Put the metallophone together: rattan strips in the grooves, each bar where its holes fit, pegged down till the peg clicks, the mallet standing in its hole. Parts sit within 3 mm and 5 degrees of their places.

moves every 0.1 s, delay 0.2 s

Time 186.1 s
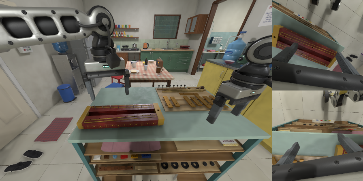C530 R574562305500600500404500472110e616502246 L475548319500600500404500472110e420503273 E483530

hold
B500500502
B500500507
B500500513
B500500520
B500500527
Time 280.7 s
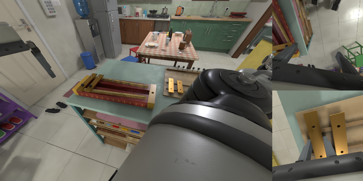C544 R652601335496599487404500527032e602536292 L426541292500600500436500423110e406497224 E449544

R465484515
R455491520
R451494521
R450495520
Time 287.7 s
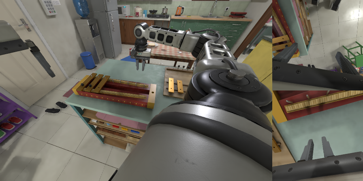C544 R508581379501600504403500525025e565531337 L426540292500600500436500423110e406497224 E449544

R549499521504501499500
R549499521504501499500
R550499521504501498500
R549499521504501498500e513502489
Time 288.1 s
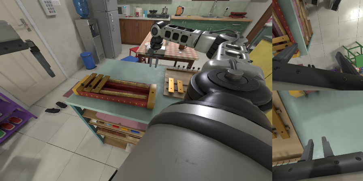C544 R530580388502599510403500525025e576530330 L426540292500600500436500423110e407497224 E449544

R549499520504500499500e511503490 Le500502500
R549498521504500499500e510501491
R549498521504501499500e507499494
R549500520504501498500e504501496
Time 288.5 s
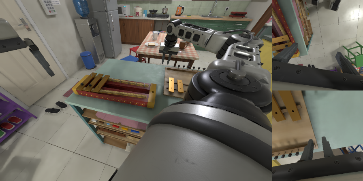C544 R552579397504599516403500526025e583530325 L426539292500600500436500423110e407497224 E449544

R548500520505501498500
R546502520504500499500
R541506518504500499500
R527511512
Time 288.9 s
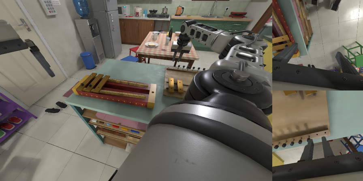C544 R574579406506597522404500527025e584530324 L426540292500600500436500423110e406497224 E449544

R513513506
R504509503
R501503501
hold
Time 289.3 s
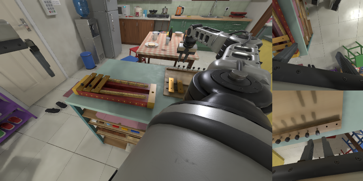C544 R585584411507597524404500527025e582530325 L426540292500600500436500423110e407497224 E449544

hold
R498509499e502494498 Le498496500
R497517498
R498518499501501500500
R499516499
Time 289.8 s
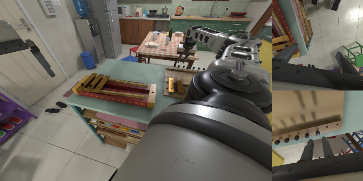C544 R584587411507597524404500527025e582530325 L426541292500600500436500423110e406497224 E449544

R500509499500500500500
R500503500
hold
R500500500500500500475
